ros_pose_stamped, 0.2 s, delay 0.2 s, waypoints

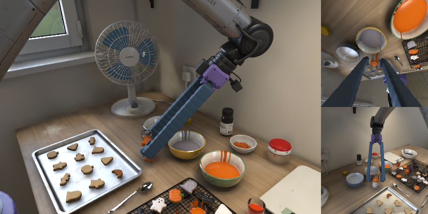R 336 -423 65, -7 65 -76, -99 -10 0, 64. Camera -263 -571 476, 89 17 -43, 16 -99 -5
pose: {position: {x: 0.3364, y: -0.4227, z: 0.0652}, orientation: {x: -0.696, y: 0.629, z: 0.258, w: 0.230}}
gripper: {position: 0.0637}

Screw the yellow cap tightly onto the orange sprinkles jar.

pose: {position: {x: 0.3427, y: -0.4622, z: 0.1101}, orientation: {x: -0.704, y: 0.656, z: 0.160, w: 0.219}}
gripper: {position: 0.0631}
